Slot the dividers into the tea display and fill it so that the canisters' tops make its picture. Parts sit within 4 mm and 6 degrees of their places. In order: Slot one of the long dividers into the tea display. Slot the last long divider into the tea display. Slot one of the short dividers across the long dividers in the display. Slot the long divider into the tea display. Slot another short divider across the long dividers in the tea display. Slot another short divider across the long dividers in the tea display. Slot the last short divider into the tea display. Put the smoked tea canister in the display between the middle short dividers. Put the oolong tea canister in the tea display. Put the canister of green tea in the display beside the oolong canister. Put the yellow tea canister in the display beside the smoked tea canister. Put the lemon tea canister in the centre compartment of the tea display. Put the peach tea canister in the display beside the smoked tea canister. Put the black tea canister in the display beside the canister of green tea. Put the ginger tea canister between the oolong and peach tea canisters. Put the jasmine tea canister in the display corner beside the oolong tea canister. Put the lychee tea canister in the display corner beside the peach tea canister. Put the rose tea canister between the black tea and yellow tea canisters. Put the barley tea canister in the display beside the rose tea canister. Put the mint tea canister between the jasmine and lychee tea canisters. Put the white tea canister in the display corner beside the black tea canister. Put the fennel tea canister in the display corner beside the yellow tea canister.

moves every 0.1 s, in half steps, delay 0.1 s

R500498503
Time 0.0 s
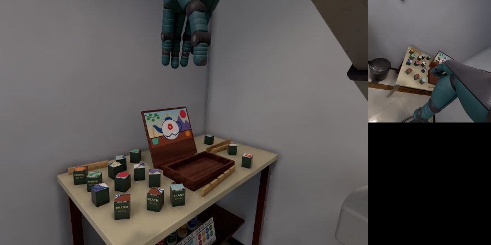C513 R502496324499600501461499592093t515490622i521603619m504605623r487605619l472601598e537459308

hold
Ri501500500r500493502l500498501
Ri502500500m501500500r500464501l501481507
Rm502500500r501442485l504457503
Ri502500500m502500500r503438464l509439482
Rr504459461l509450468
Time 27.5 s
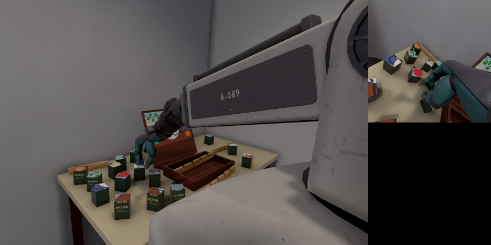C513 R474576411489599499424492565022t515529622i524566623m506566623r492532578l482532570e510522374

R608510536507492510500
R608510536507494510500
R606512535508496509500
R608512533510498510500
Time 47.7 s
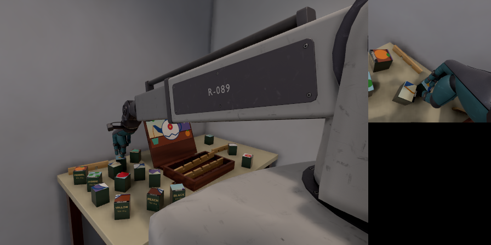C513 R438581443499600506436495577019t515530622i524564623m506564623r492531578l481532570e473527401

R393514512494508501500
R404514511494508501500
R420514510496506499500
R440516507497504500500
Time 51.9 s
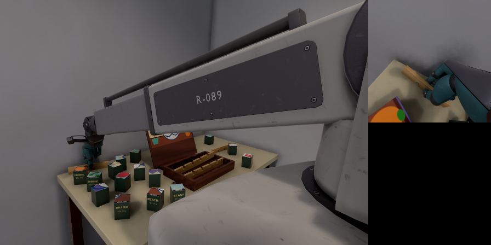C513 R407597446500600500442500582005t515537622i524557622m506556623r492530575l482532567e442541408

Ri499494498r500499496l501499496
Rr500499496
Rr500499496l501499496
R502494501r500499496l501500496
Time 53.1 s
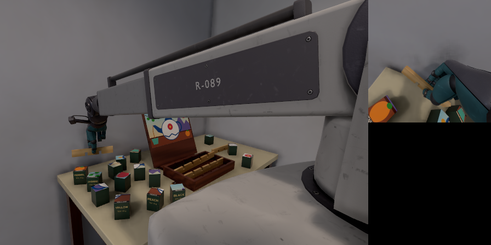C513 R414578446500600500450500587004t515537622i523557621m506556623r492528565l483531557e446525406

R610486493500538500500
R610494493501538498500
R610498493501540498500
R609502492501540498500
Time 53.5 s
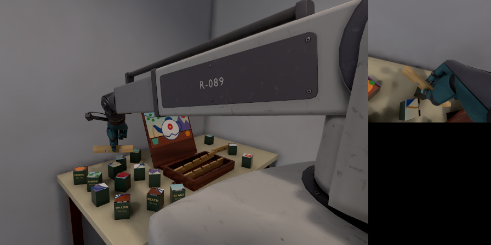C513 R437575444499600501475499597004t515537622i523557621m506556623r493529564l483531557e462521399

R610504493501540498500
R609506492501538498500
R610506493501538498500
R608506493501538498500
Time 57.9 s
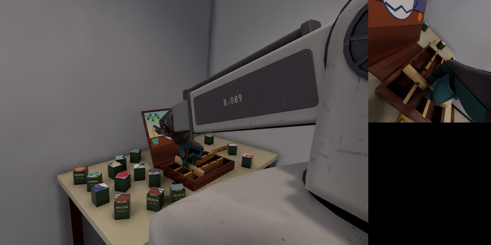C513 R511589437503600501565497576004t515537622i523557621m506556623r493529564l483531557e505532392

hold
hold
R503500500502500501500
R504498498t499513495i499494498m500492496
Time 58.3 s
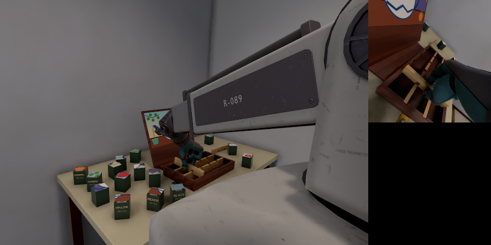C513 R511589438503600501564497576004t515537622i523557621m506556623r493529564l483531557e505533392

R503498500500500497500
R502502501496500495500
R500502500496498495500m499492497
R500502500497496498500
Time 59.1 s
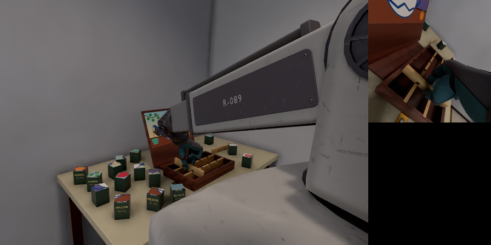C513 R511589437506600499565497576004t515537622i524556621m507555624r493529564l483531557e504533393

R498504503
hold
hold
hold
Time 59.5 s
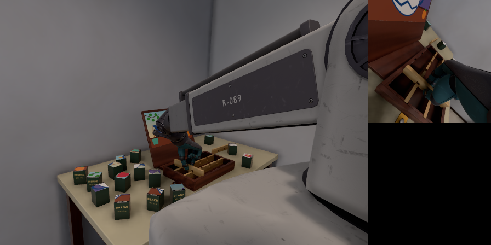C513 R511590438508600497564497577004t515536622i524556621m507555624r493529564l483531557e502533394

hold
hold
R499504502
hold
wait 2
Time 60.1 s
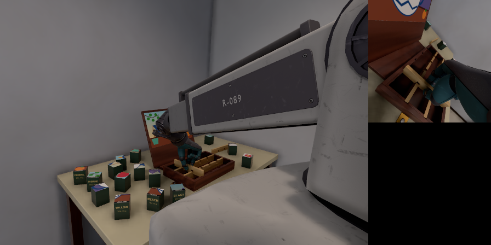C513 R511590438508600497564497577004t514537622i524556621m507555624r493529564l483531557e502533394

R502504501t502521491i498490497m498488494l501500502
R500506503t504530484i497485495m498483491
R500510503502500501500t504531483m498483490r499500499l501500501
R502514501t504531483i497485494m499483490
R502518501
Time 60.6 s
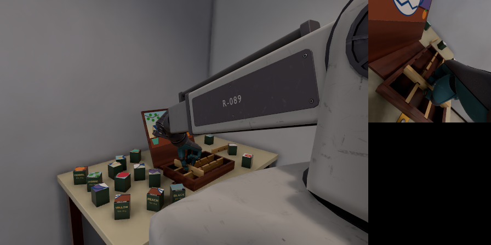C513 R511591438508600498564497577003t514537622i523555621m505554623r492529565l483531557e502534394

R500518503
R500516503
R500516503
R500516503
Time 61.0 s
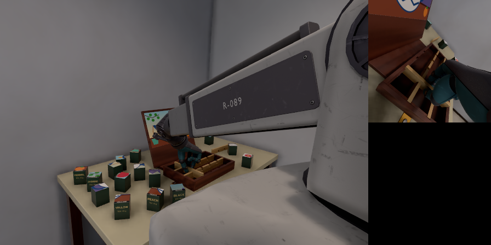C513 R511593438508600498564497577003t514537622i524556621m506554623r492529565l483530557e502536394

R500514503
R500512503
hold
R500508503
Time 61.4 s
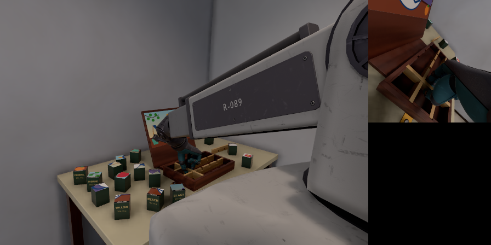C513 R511595438508600498564497577003t514537622i524555621m506554623r492529565l483530557e502537394

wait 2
Rt501517494i498492498m500491496r500500499l500501500
R500504503t500499500i500499500m500499500r500500499l501500500
R500502503i500501500m500501500r500500501l500500501
R500496503r500500501l500499500
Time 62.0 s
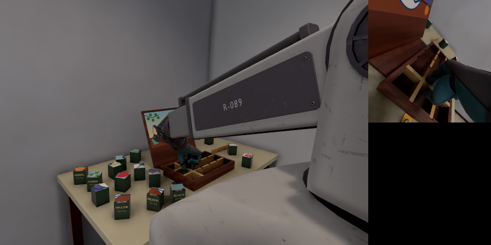C513 R511595438508600498564497577004t514536622i523556621m506555623r492529565l483531557e502537394

R499486502t500500499i500501500m500501499r499500500
R498474499i500501500m500501499r500500499
R486460492500492500500t500496500i500505501m499505500r500501500l501500501
R472452481498484499500t500495500i500509501m500509500r500500504l500501505
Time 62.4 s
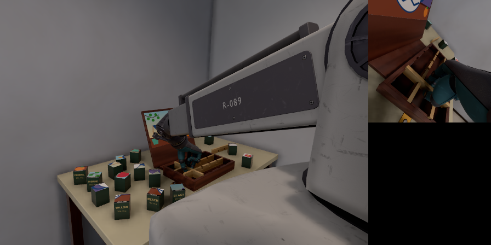C513 R511592438508600498564497577008t514534622i524558622m506557623r492529565l482530557e502535394

R450454467498476499500t500496500i500508500m500508499r500499506
R434460458498468499500t501499500r499501508l500501510
R426468452497464498500i499497499m501498498r499502506l500501506
R432472454497466498500i500498500m500498500r500501504
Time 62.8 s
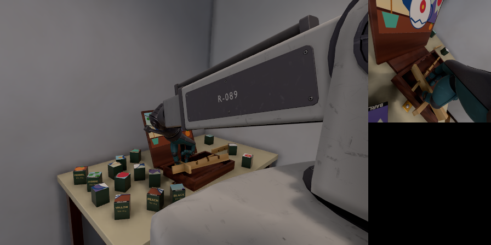C513 R502583432510600498551497586023t514530622i524569623m506567623r492528571l482531562e498527386

R442478461497470500500i500496500m500498500r500501503l500501502
R453484470497476500500r500501503l500501502
R468492479498482499500m500499500l500501505
R480498487498488499500
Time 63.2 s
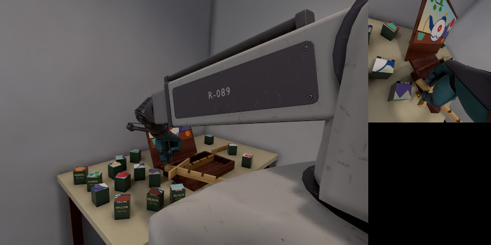C513 R489578423511599499531497595019t515531622i524565623m506565623r492530576l482532567e492523376

R491502496l500500502
Rl500500501
hold
hold
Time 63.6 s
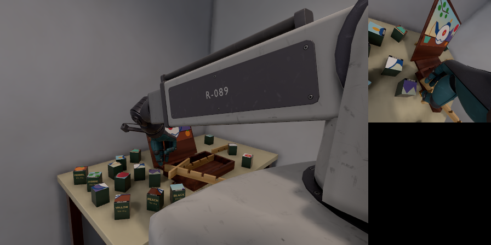C513 R486578421512599499526498596019t515531622i524564623m506565623r491531578l482532570e491522374

B501499500
B503494500
B507487500
B511479500
B514472500
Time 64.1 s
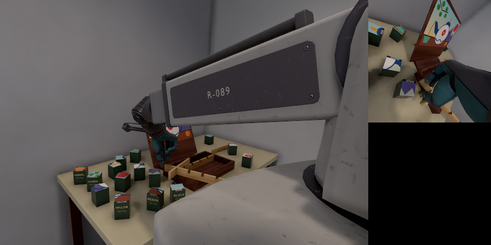C513 R488577423512599499526498596019t515531622i524564623m506565623r491531578l482532570e493522377

B517466500
B521460500
B524454500
B527449500
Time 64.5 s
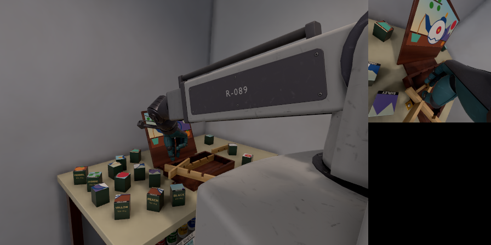C513 R498577435512599499526498596019t515531622i524564623m506565623r491531578l482532570e502522388

B528445500
B531440500
B532437500
B533436500
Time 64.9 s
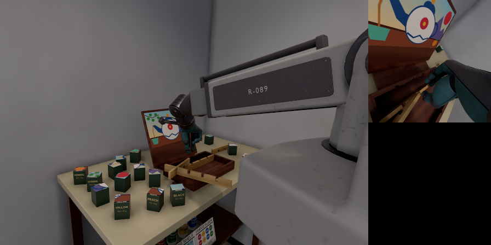C513 R514578455512599499526498596019t515531622i524564623m506565623r491531578l482532570e519522408

B534434501
B535433501
B534435500
B533435500
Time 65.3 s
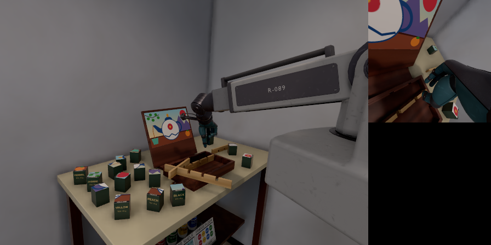C513 R534578478512599499526498597019t515531622i524564623m506565623r491531578l482532570e538522431

B533437500
B531440500
B529443500
B527448500
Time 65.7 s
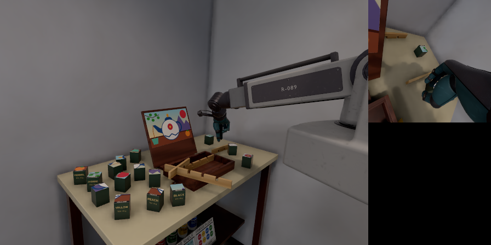C513 R553578501512599499526498597019t515531622i524564623m506565623r491531578l482532570e557522454

B525452500
B522457500
B518464500
B515471500
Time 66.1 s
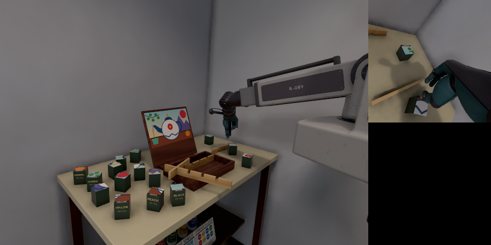C513 R568578519512599499526498597019t515531622i524564623m506565623r491531578l482532570e572522472

B512477500
B508484500
B505491500
hold
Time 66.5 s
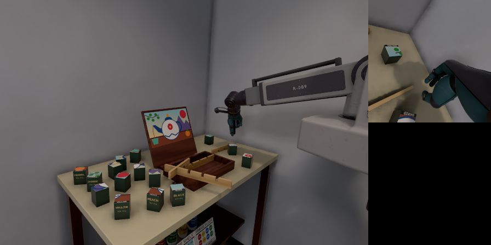C513 R575578528512599499526498597019t515531622i524564623m506565623r491531578l482532570e579522481

hold
hold
hold
hold
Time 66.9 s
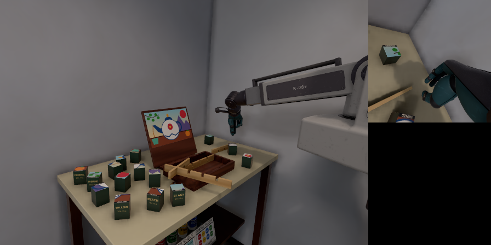C513 R575578528512599499526498597019t515531622i524564623m506565623r491531578l482532570e580522481

B496498500
B484493500
B470487500
B460483500
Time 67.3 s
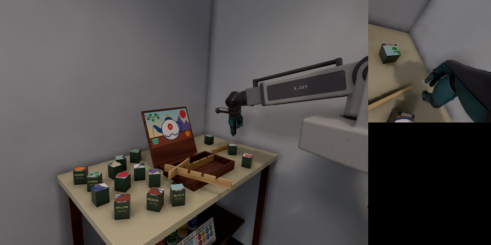C513 R576578527512599499526498597019t515531622i524564623m506565623r491531578l482532570e582522480

B460483500
B468486500
B483492500
hold
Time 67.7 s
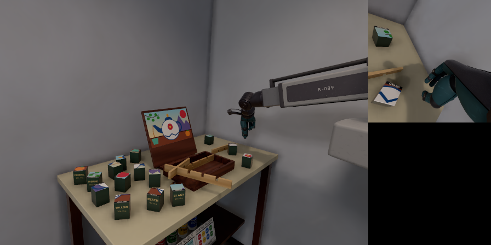C513 R590577514512599499526498597019t515531622i524564623m506565623r491531578l482532570e594522468

hold
hold
hold
hold
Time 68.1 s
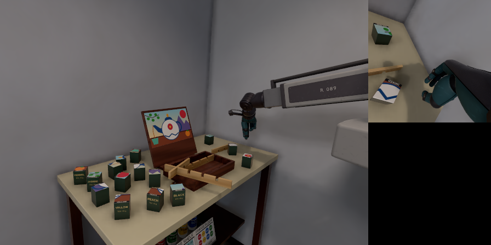C513 R590578514512599499526498597019t515531622i524564623m506565623r491531578l482532570e595522467

hold
hold
R498490499t500499500i500501500m500501500
R493480492
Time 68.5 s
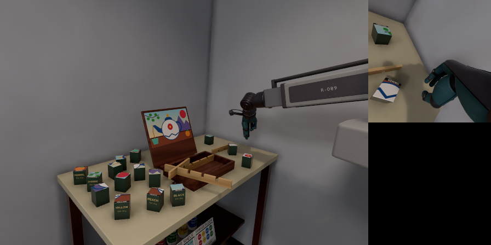C513 R590578514512599499526498597019t515531622i524564623m506565623r491531578l482532570e595522467

R476480475499502502500
R458488453t500499500
R441494436500504503500
R432496424500504503500
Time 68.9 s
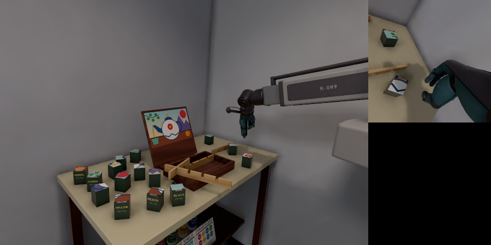C513 R584574507511599499527498596021t515530622i524565623m506566623r491531578l482532570e591519462

R428498419500504503500
R426498419500504503500
R426498419499506504500
R427500420
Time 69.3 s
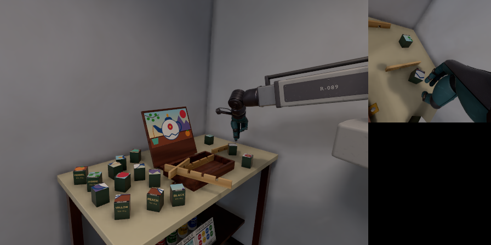C513 R568573490509600500530497595021t515529622i524565623m506566623r491531578l482532570e579519448

R427500420498504503500
R427500420498504503500
R427500420499506504500
R427500420
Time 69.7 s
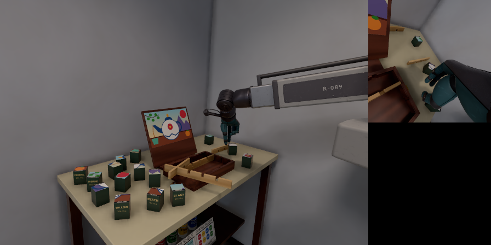C513 R553573472507600500534498594021t515529622i524565623m506566623r491531578l482532570e567519435

R426500422498504503500
R424500421498504503500
R427500420499504504500
R427500420499504504500
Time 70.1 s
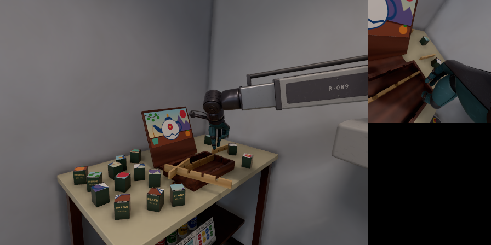C513 R537573455505600500537498593021t515529622i524565623m506566623r491531578l482532570e553519422

R426500419499506504500
R424502421
R426502419499504502500
R429502422499504504500
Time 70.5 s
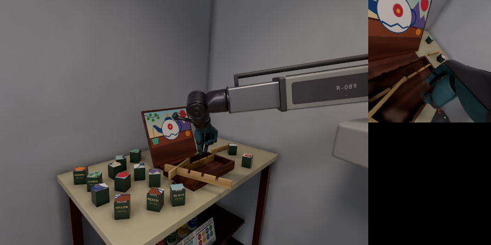C513 R521574438503600500540499592021t515529622i524565623m506566623r491531578l482532570e539519408

R436504429499504504500
R444506441498504503500
R462512461499502502500
R477516478
